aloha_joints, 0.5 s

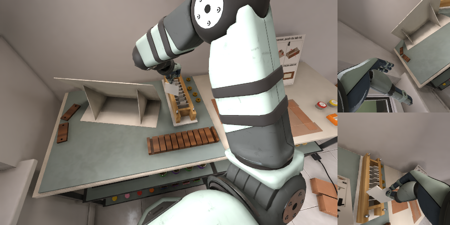R joints 145 2 14 103 52 -19 43, 524 -298 256, -1 -8 -100, 46 -89 7, 0, tips 13 33 104, 14 43 106, 6 38 53, -8 36 47. L joints 162 -11 -64 124 -63 -23 -30, 390 343 351, -1 0 -100, -97 25 1, 81, tips 13 10 103, 18 -89 104, 3 -89 105, -11 -90 102. Torso joints 748. Base. Head -31 53. Camera 116 -37 673, 51 -31 -80, -51 -86 0
[2.830, -0.184, -1.112, 2.165, -1.106, -0.393, -0.520, 1.00, 0.013, 0.010, 0.103, 0.018, -0.089, 0.104, 0.003, -0.089, 0.105, -0.011, -0.090, 0.102, 2.535, 0.028, 0.244, 1.798, 0.914, -0.333, 0.744, 0.00, 0.013, 0.033, 0.104, 0.014, 0.043, 0.106, 0.006, 0.038, 0.053, -0.008, 0.036, 0.047, 0.748, 0.000, 0.000, 0.000, -0.540, 0.929]

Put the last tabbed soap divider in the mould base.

[2.830, -0.185, -1.113, 2.166, -1.106, -0.394, -0.521, 1.00, 0.013, 0.010, 0.103, 0.018, -0.089, 0.104, 0.003, -0.089, 0.105, -0.011, -0.090, 0.102, 2.344, 0.197, 0.055, 1.434, 0.571, -0.217, 0.207, 0.00, 0.014, 0.041, 0.101, 0.015, 0.035, 0.102, 0.006, 0.037, 0.053, -0.008, 0.036, 0.046, 0.748, 0.000, 0.000, 0.000, -0.542, 0.928]
